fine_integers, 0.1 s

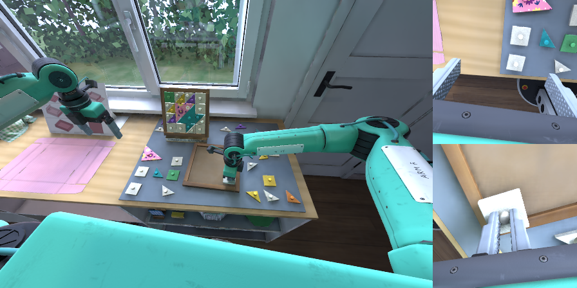R 451 2 825, 0 0 -100, 100 -10 0, 13. L 441 480 1029, 0 0 -100, 0 -100 0, 110. Base. Head 9 49. Camera 132 14 1401, 65 10 -75, 15 -99 0
45080,233,82510,23265,21087,-44,1346,44079,48029,102892,31380,36,-67,11000,0,0,0,1548,8491

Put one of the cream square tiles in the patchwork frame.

45089,185,82272,23256,21105,-47,822,44083,48039,102878,31389,36,-76,11000,11,19,5,1548,8491
